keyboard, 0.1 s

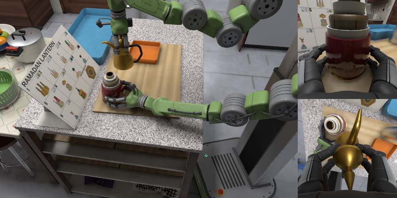R -129 623 849, -1 100 0, -14 0 99, 33, tips 19 -24 145, 18 26 146, -18 27 146, -18 -25 145. L -177 826 773, -86 14 49, 50 0 87, 100, tips 18 58 148, 18 -58 147, -18 -59 147, -18 59 147. Base. Camera 879, -1 75 66, 100 2 0

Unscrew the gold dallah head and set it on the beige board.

R> d9 f17 w11 e2 x14 L> x15
